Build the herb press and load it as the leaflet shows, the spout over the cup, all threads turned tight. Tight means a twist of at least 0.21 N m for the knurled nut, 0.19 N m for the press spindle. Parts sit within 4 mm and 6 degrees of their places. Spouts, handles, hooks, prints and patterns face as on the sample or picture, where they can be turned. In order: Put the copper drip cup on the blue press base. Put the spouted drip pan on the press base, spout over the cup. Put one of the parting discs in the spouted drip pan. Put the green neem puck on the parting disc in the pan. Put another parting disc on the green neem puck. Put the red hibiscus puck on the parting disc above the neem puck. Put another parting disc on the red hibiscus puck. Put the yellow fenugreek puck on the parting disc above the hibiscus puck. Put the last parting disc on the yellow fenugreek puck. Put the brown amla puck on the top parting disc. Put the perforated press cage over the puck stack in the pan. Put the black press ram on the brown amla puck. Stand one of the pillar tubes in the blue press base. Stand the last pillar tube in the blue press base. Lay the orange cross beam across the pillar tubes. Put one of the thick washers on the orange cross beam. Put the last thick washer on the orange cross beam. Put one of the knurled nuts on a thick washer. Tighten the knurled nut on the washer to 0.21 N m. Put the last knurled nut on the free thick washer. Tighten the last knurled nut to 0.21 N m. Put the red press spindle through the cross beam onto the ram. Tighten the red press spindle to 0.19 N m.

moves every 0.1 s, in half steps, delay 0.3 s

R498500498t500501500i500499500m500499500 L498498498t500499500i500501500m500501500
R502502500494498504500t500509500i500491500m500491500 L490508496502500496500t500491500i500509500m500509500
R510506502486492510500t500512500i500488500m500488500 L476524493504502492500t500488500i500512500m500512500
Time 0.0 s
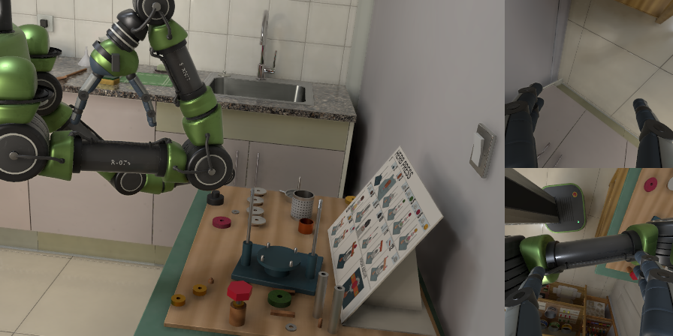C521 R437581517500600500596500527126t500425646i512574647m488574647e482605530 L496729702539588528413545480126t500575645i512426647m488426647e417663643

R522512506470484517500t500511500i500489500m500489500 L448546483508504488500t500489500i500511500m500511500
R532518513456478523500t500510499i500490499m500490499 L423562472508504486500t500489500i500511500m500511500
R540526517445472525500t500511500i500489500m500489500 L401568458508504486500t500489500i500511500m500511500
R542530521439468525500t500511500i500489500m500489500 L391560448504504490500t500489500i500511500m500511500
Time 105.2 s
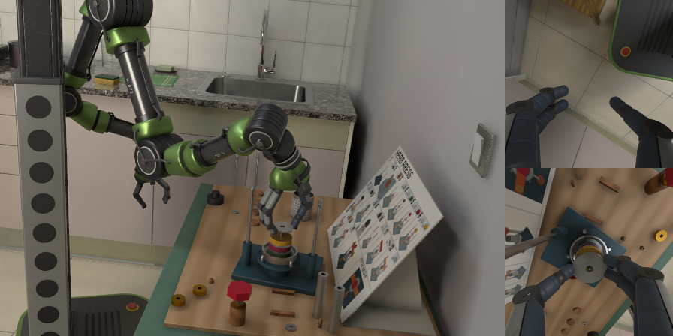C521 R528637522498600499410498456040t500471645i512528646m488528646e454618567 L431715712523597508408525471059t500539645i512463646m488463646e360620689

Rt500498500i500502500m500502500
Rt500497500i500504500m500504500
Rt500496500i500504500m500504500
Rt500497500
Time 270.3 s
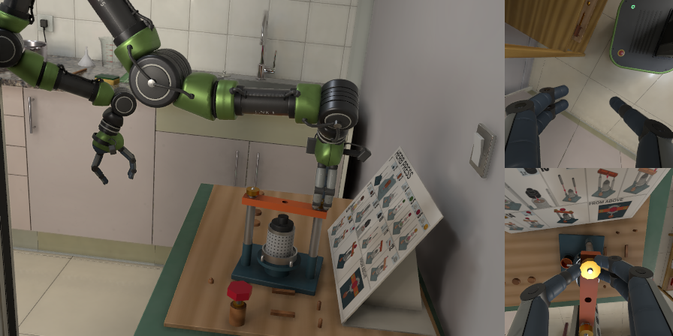C521 R546617518500600499480499402018t500482644i512516645m488518646e457560516 L412665643523597508407525471059t500539645i512463646m488463646e341569621

R498496502500574500500
R498496502500574500500
R498496502500568498500t500521490i500485493m500481492
R496496502500548498500t500507497i500495498m500493498
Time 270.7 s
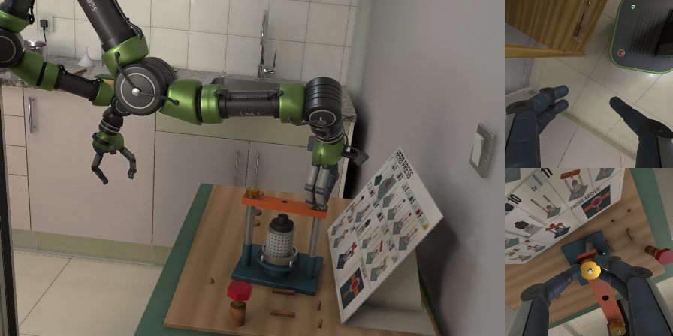C521 R547617518500600499444499417017t500482644i512515645m488518646e452563517 L412665643523597508407525471059t500539645i512463646m488463646e341569621

Rt500499500i500501500m500501500
R496496504500510500500t500498500i500503500m500501500
Rt500497500i500504500m500502500
Rt500496500i500505500m500502499
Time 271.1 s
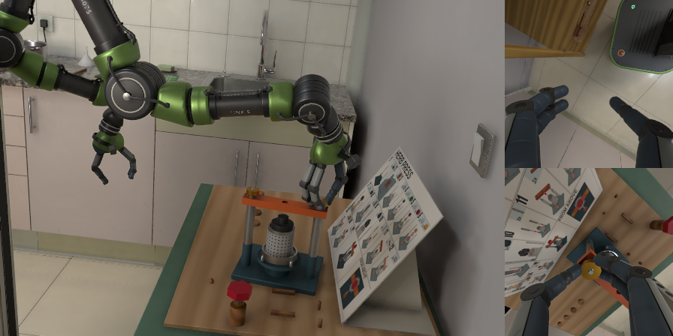C521 R547617517500600500418500442020t500481644i512515645m488521646e447566519 L412665643523597508407525471059t500539645i512463646m488463646e341569621

Ri500504500
Rt500499500i500503500
R496500502500494500500i500502500m500501500
R496500502500470500500
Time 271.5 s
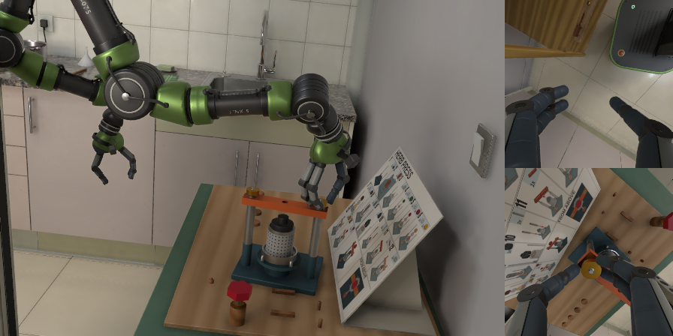C521 R547617518500600500417500444027t500477644i512520645m488523646e446566519 L412665643523597508407525471059t500539645i512463646m488463646e341569621

R496498502500442500500
R496498500500422500500
R498498500500414500500i500499500
R498498500500414500500t500499500i500502500
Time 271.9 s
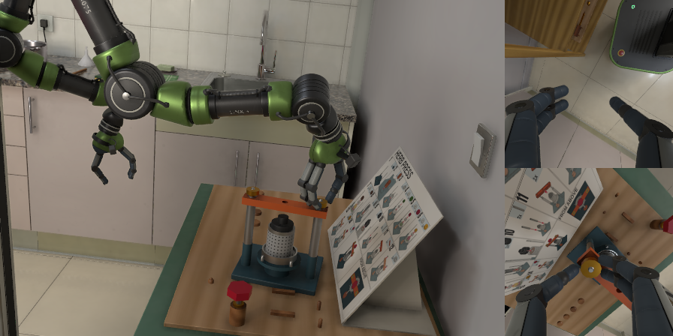C521 R546617518500600500427500432029t500477644i512522646m488524646e448566519 L412665643523597508408525471059t500539645i512463646m488463646e341569621

R498498502500414500500t500498501i500503501m500501501
R496496502500414502500t500497501
R496498500500412502500t500497501m500501501
R496496500500412502500i500502500m500501500
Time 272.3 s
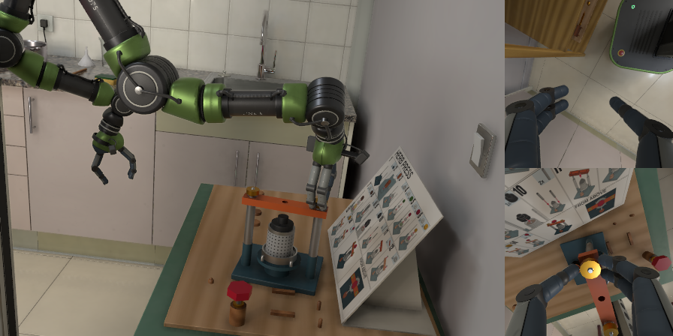C521 R546617518500600499470500405030t500477644i512523646m488524646e455561516 L412665643523597508407525471059t500539645i512463646m488463646e341569621

R496498500502418500500
R496496502502442500500i500501500
hold
hold
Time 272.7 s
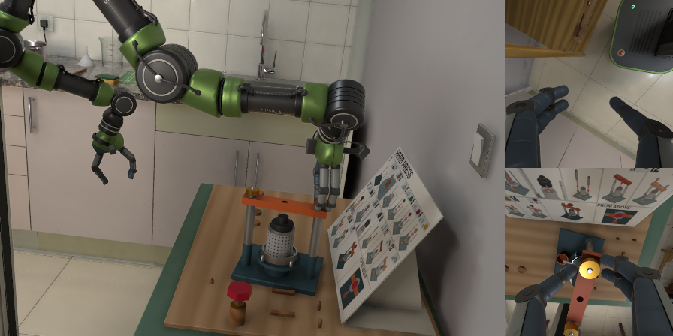C521 R546617518500600499522499403034t500474645i512525646m488526647e465554515 L412665643523597508407525471059t500539645i512463646m488463646e341569621

R498498500
hold
hold
Rt500503500i500496500m500496500
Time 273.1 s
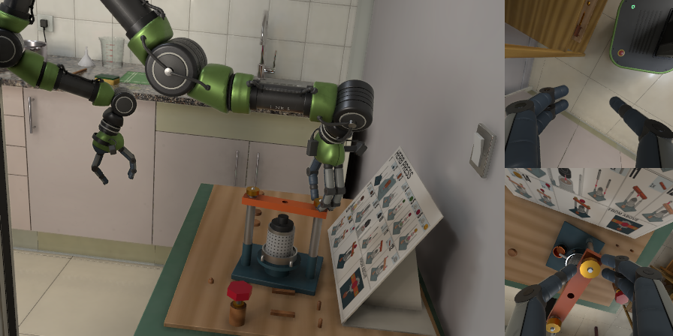C521 R546617518500600500535500406035t500474645i512526646m488526646e467552515 L412665643523597508407525471059t500539645i512463646m488463646e341569621

Rt500510500i500489500m500489500
Rt500507498i500495499m500494499
Rt500501500i500498500m500498500
Rt500502500i500499500m500498500
Rt500514495i500489496m500488496
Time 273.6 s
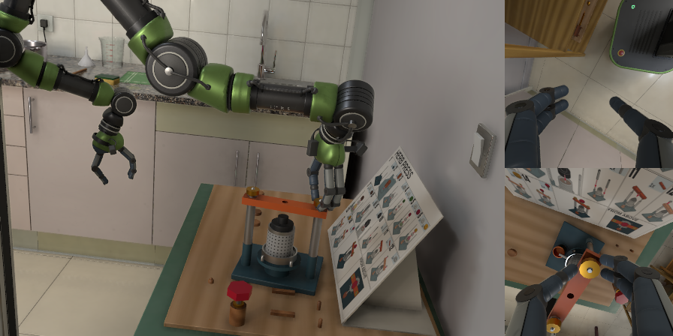C521 R546617518500600500534500406024t500479645i512520646m488520647e467552515 L412665643523597508407525471059t500539645i512463646m488463646e341569621

Rt500526488i500479492m500478492
Rt500531483i500476489m500474488
R498496500498502500500t500530484i500477490m500475489
R496496500500514500500
R496496500500528500500t500529485
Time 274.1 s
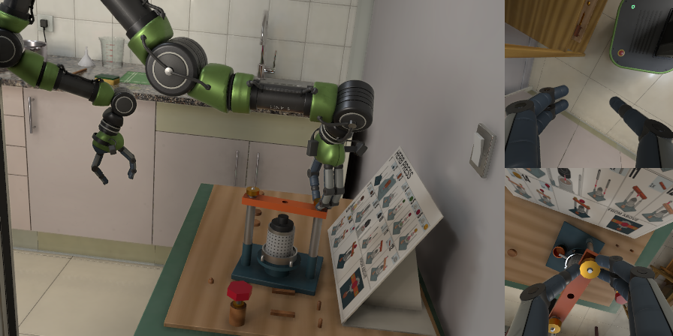C521 R546617518500600500534500406019t500481644i512517645m488518646e467552515 L412665643523597508407525471059t500539645i512463646m488463646e341569621

R498496500500540500500
R498496500500544500500
R496496502500546500500
R496496502500546498500i500481491m500474488
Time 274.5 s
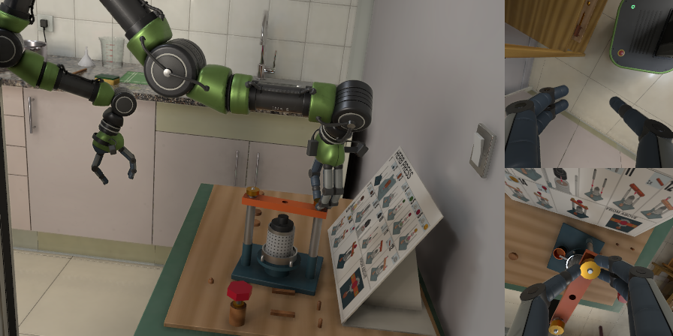C521 R546617518500600500525500403018t500482644i512516645m488518646e465554515 L412665643523597508407524471059t500539645i512463646m488463646e341569621

R496496502500546498500
R496496500500544500500
R494496500502536500500
R494496500502528500500
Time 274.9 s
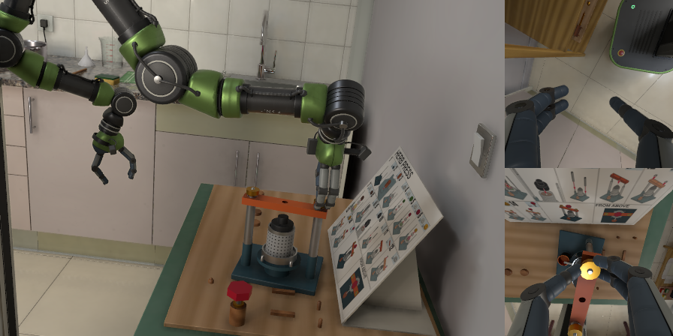C521 R547617518500600499498499400017t500482644i512514645m488519646e460558516 L412665643523597508407524471059t500539645i512463646m488463646e341569621

R494496502500522500500
R496496502500500500500
hold
Ri500482492m500472487
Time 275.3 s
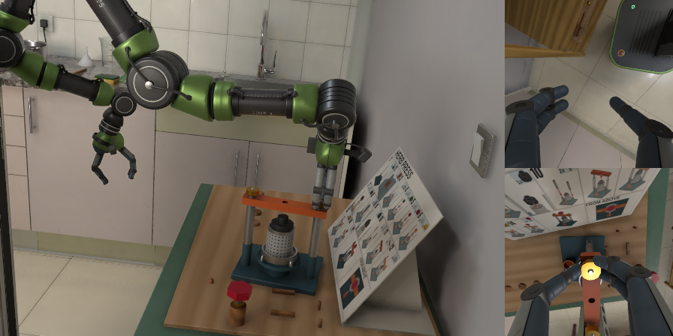C521 R547617518500600500479500402017t500483644i512514645m488519646e457560516 L412665643523597508407524471059t500539645i512463646m488463646e341569621

hold
hold
Rt500526487i500483493m500473488
Rt500513495i500492497m500486496
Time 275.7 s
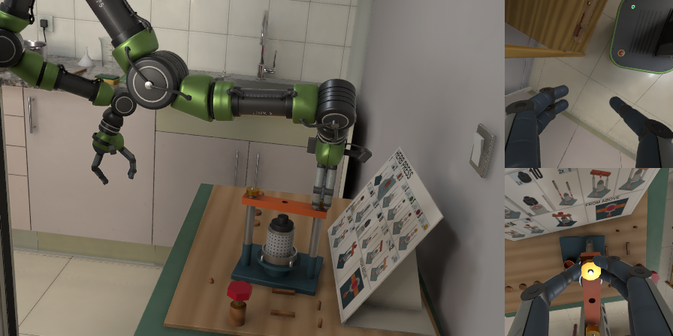C521 R547617518500600500481500402017t500483644i512514645m488519646e458559516 L412665643523597508407524471059t500539645i512463646m488463646e341569621

Rt500499500i500501500m500500501
Rt500498500i500502500m500501500
Rt500498500i500503500m500502500
Rt500497500i500503500m500503499
Rt500494500i500508500m500505499
Rt500494501i500510501
Ri500510501
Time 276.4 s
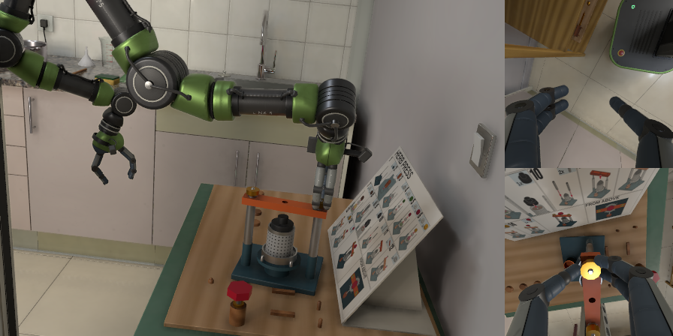C521 R547617518500600500481500402023t500480644i512517645m488522647e458559516 L412665643523597508407525471059t500539645i512463646m488463646e341569621

R498498500i500505501m500501500
Rt500499501i500501501
Ri500499500
hold
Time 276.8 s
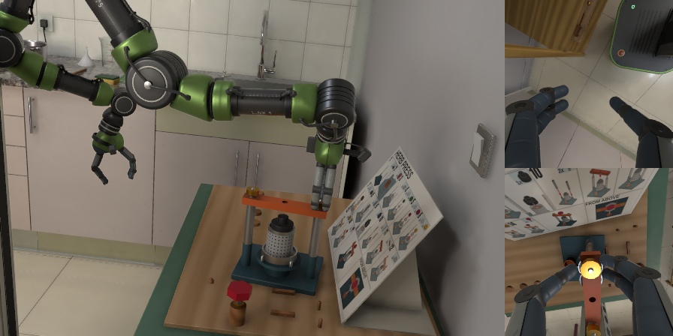C521 R546617518500600500481500402036t500474645i512527646m488526646e458559516 L412665643523597508408525471059t500539645i512463646m488463646e341569621

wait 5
R496482502
R494466500500502500500t500495500i500504500m500504500
R482460490500504500500t500493500i500507500m500506500
R466468477500508500500
R443488457500516500500m500504500
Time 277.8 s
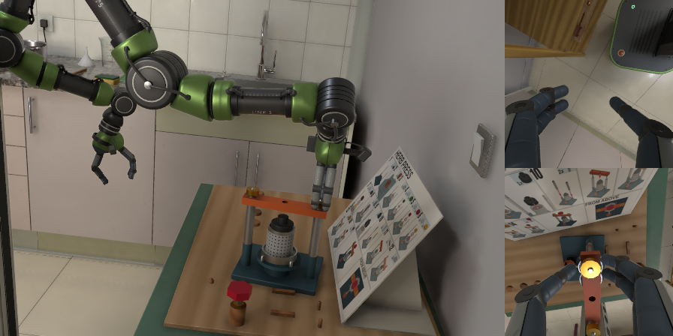C521 R546615518500600500480500402038t500472646i512527646m488527646e458559516 L412665643523597508407525471059t500539645i512463646m488463646e341569621

R425506438498522500500
R414524424498528500500
R412534420498532500500
R414542418500534500500
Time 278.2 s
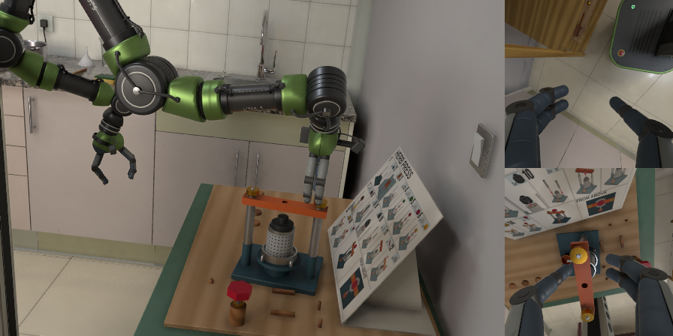C521 R539611512500600500472500404049t500466646i512533646m488532646e450564514 L412665643523597508407524471059t500539645i512463646m488463646e341569621

R416546420498534500500
R420552420498536500500
R422556420498534500500
R428562424498532500500
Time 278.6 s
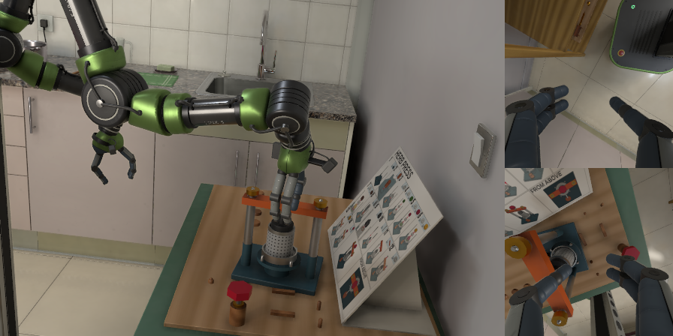C521 R524618497500600500454500411050t500466646i512533646m488533646e435571513 L412665643523597508408525471059t500539645i512463646m488463646e341569621

R433564431498530502500
R445564443498524502500
R459558457498518500500
R473548473498512500500
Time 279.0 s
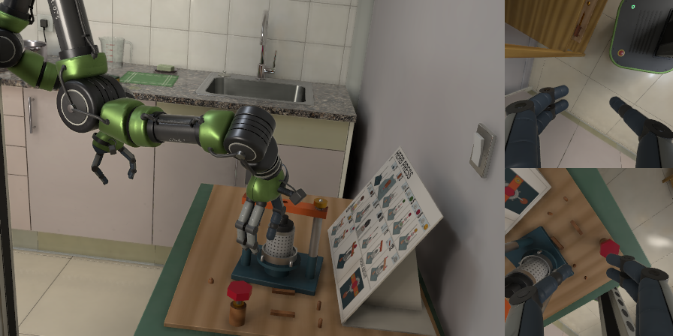C521 R511629483500600499437499422050t500466646i512533646m488533646e425574513 L412665643523597508407525471059t500539645i512463646m488463646e341569621

R484538486498508500500
R492522494
R496510500500502500500
hold
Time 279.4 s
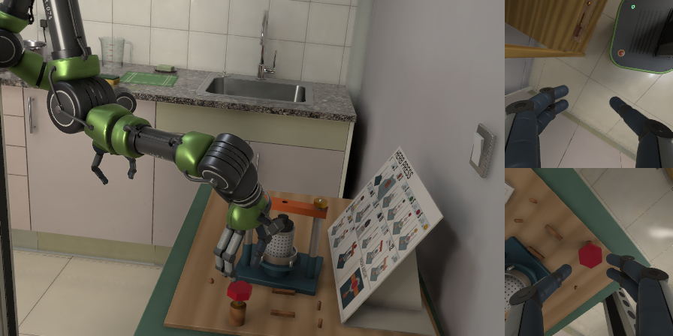C521 R506638477499600499431498428050t500466646i512533646m488533646e422574513 L412665643523597508408525471059t500539645i512463646m488463646e341569621

hold
hold
R498506500
R500516500
R500528500
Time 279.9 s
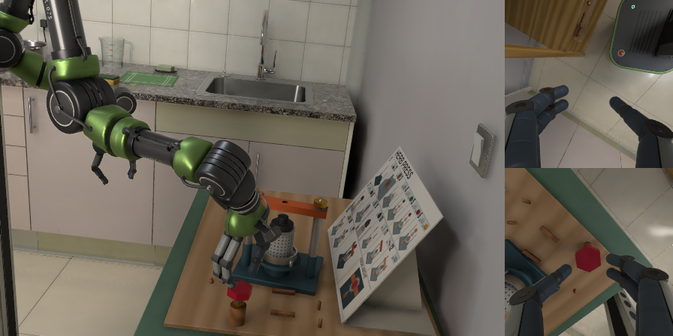C521 R506640477499600499429498429050t500466646i512533646m488533646e422574513 L412665643523597508407525471059t500539645i512463646m488463646e341569621

R500534500
R498532500
R498524500
R498514500
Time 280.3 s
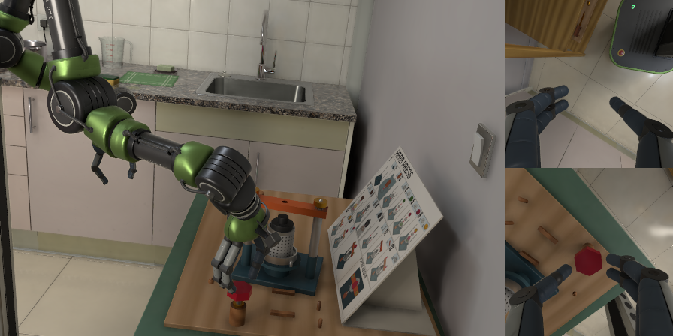C521 R506644477499600499430498429050t500466646i512533646m488533646e423574512 L412665643523597508407525471059t500539645i512463646m488463646e341569621

R498506502
hold
Rt500504500i500496500m500496500
Rt500505500i500495500
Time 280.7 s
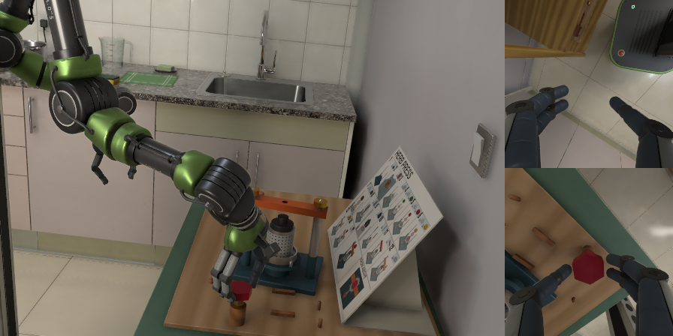C521 R506648477499600499430498429050t500466646i512533646m488533646e424574512 L412665643523597508407525471059t500539645i512463646m488463646e341569621

Rt500505500m500495500
Rt500505500i500495500m500495500
Rt500505500i500495500
Rt500501500i500499500m500499500
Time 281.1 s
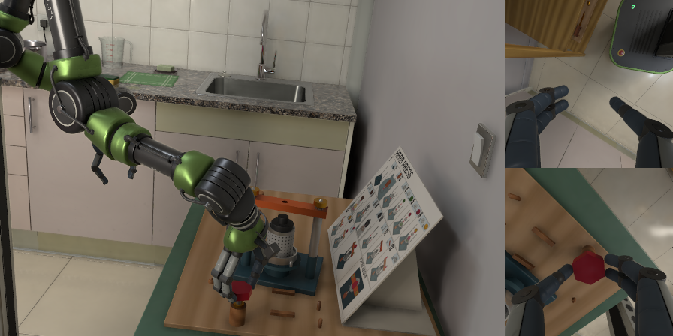C521 R506648477499600499430498429041t500471646i512529646m488529646e424574512 L412665643523597508407525471059t500539645i512463646m488463646e341569621

Rt500505498i500497499m500497499
Rt500510497i500494498m500494498
Rt500512496i500492498m500492498
hold
R498498500i500491498m500491498
Rt500510498
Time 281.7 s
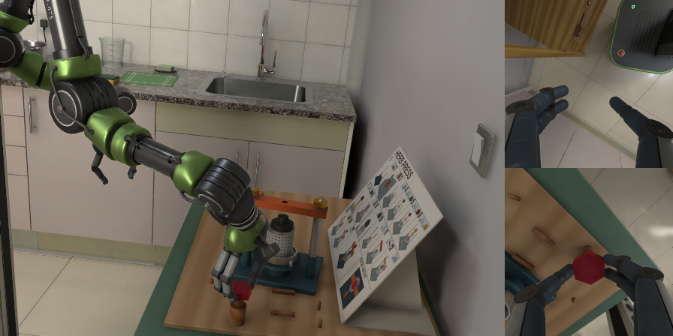C521 R506648477499600499430498429039t500472645i512528646m488528646e423574512 L412665643523597508407525471059t500539645i512463646m488463646e341569621

hold
hold
R498478502
R498456502
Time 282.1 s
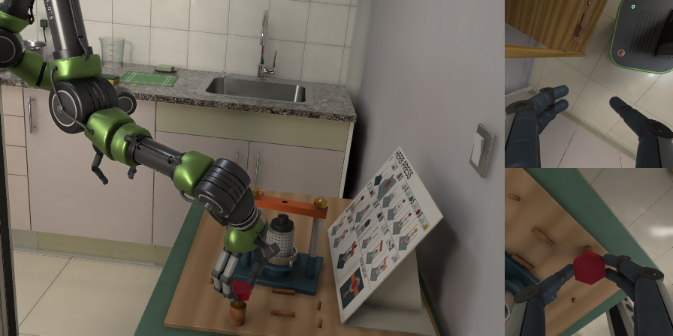C521 R506648477499600499430498429038t500473645i512528646m488528646e424574512 L412665643523597508407525471059t500539645i512463646m488463646e341569621

R500436502
R502426508500496500500
R511416526500488500500
R523410550500476500500
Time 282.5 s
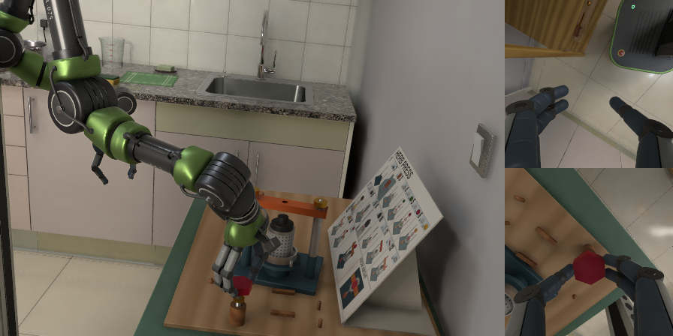C521 R506642477499600498430498429038t500473645i512528646m488528646e423574513 L412665643523597508407525471059t500539645i512463646m488463646e341569621

R537408571500466500500
R542410583500460500500
R546416587502458500500
R544420589502456500500
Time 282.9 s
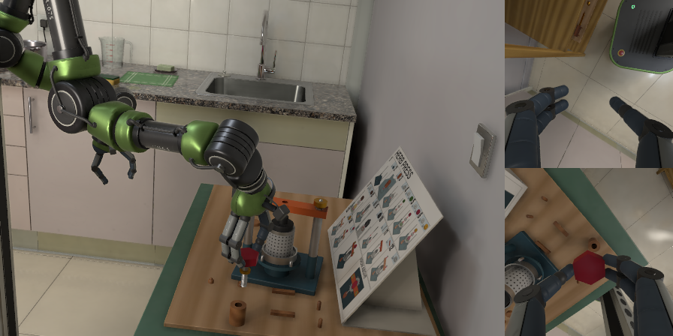C521 R509627484499600498438498421038t500473645i512528646m488528646e424574514 L412665643523597508408525471059t500539645i512463646m488463646e341569621

R544424589502454500500
R544424591500454500500
R544428593500458500500
R542432591500462500500
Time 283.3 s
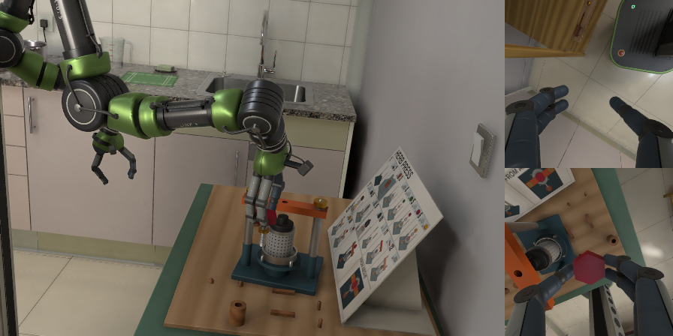C521 R517615497500600498458498409038t500473645i512528646m488528646e429573514 L412665643523597508407525471059t500539645i512463646m488463646e341569621

R534446583502470502500
R527462571502476500500
R519486550502484500500
R511502532500490500500
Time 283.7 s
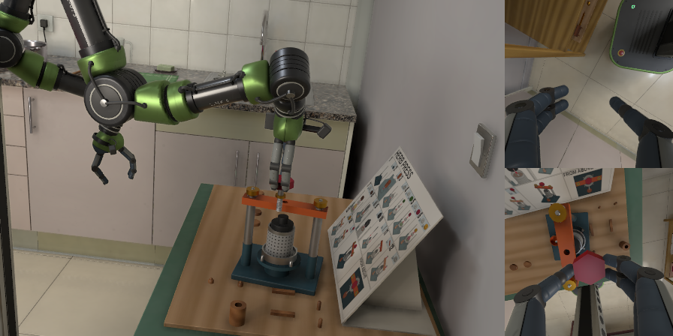C521 R525602515500600498484498401038t500473645i512528646m488528646e441569517 L412665643523597508407524471059t500539645i512463646m488463646e341569621

R504508516500494500500
hold
hold
hold
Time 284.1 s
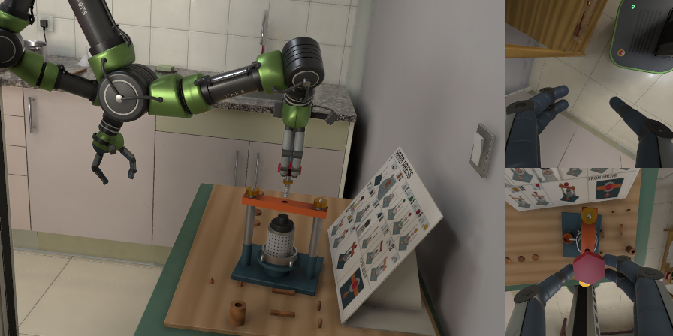C521 R528601522500600498492498400038t500473645i512528646m488528646e444567519 L412665643523597508407525471059t500539645i512463646m488463646e341569621

hold
R496502500
R494506500498500500500
R494510500
R496512500
R498512500
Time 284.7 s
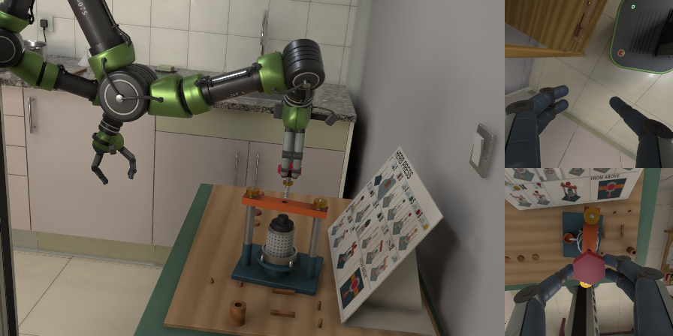C521 R528601522500600498493498400038t500473645i512528646m488528646e444568519 L412665643523597508407525471059t500539645i512463646m488463646e341569621

R498512500
R498510500
R498510500
R498510500
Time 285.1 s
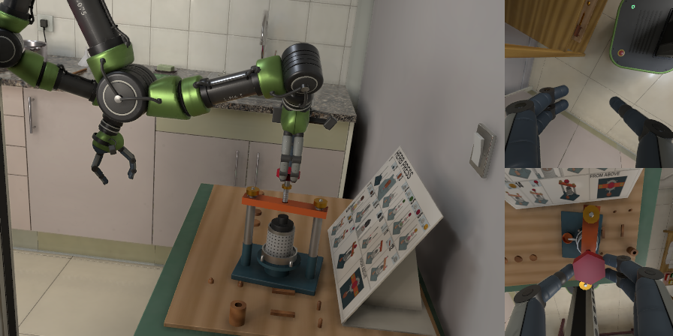C521 R528604522500600497493497400038t500473645i512528646m488528646e443568519 L412665643523597508407525471059t500539645i512463646m488463646e341569621

R498512502
R496512502
R496512502
R498510500
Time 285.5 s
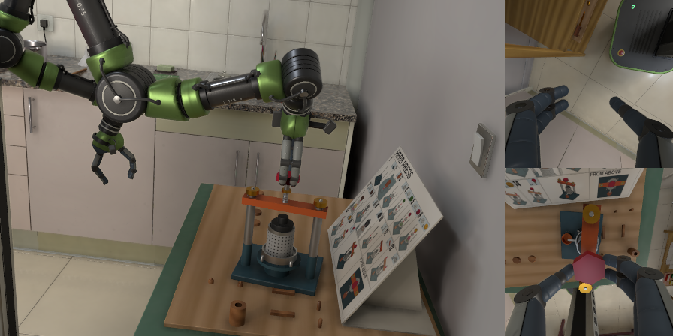C521 R528606522500600497493497400038t500473645i512528646m488528646e443568519 L412665643523597508407525471059t500539645i512463646m488463646e341569621

R498510500
R498506500
R498498500
hold
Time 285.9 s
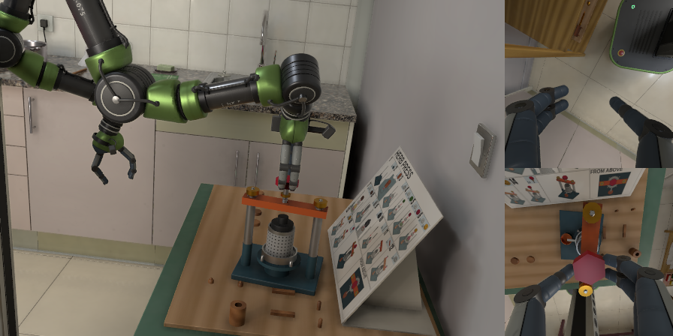C521 R528609522500600497493497400038t500473645i512528646m488528646e442568519 L412665643523597508407525471059t500539645i512463646m488463646e341569621

hold
hold
hold
hold
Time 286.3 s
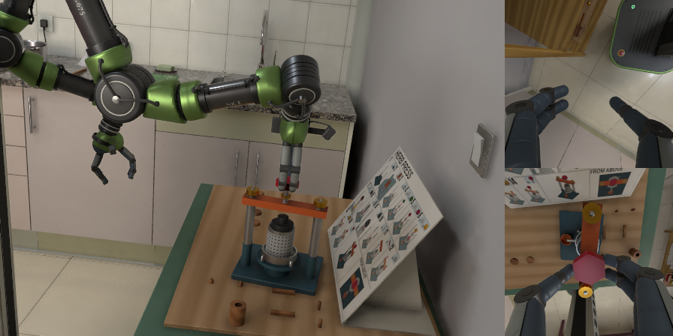C521 R528609522500600497493497400038t500473645i512528646m488528646e442568519 L412665643523597508407525471059t500539645i512463646m488463646e341569621

Rt500509498i500492498m500492498
Rt500504499i500496499m500496499
Rt500499500i500501500m500501500
Rt500498500i500502500m500502500
Rt500497500i500503500m500503500
Rt500496500i500504500m500504500
Rt500490500i500509500m500509500
Rt500489500i500510500m500510500
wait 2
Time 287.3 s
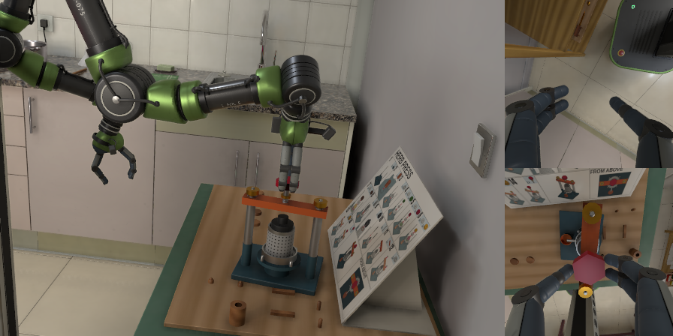C521 R528609522500600497493497400046t500468645i512532646m488532646e442568519 L412665643523597508407525471059t500539645i512463646m488463646e341569621

hold
hold
hold
hold
